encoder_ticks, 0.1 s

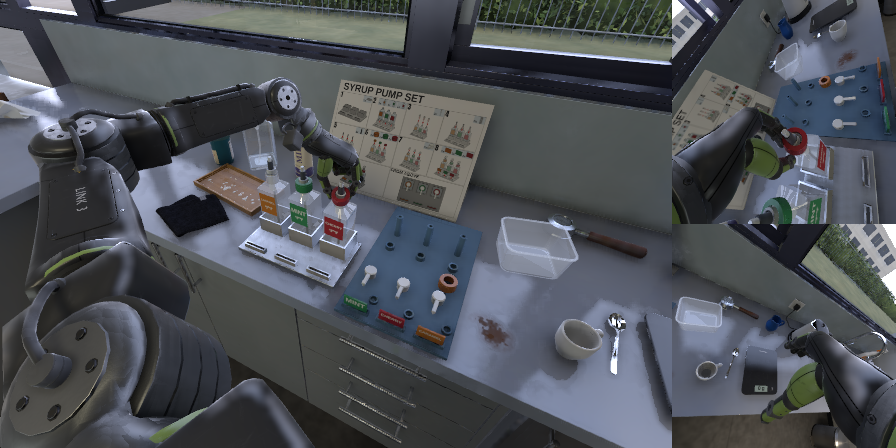R joints 98 23 -61 80 -119 100 -133, 586 -107 371, 0 0 -100, 100 0 0, 96, tips 15 -12 123, 21 106 124, 4 106 125, -13 107 122, -28 104 102. L joints 111 84 -111 85 115 -59 -40, 465 485 170, 0 0 -100, -83 55 -1, 18, tips 15 -31 124, 23 -64 125, 6 -64 126, -10 -41 66, -21 -39 59. Torso joints 450. Base. Head 48 41. Camera 82 66 577, 50 56 -66, 74 -67 0
3165,2311,1349,2957,691,3183,540,96,15,-12,123,21,106,124,4,106,125,-13,107,122,-28,104,102,3306,3009,784,3013,3355,1375,1593,18,15,-31,124,23,-64,125,6,-64,126,-10,-41,66,-21,-39,59,450,0,0,2048,2595,2512

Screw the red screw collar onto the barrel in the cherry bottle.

3165,2311,1349,2956,692,3183,540,96,15,-12,123,21,106,124,4,106,125,-13,107,122,-28,104,102,3306,3007,785,3012,3353,1368,1592,39,15,-20,124,24,-76,124,6,-74,126,-10,-41,66,-21,-39,59,450,0,0,2048,2595,2512
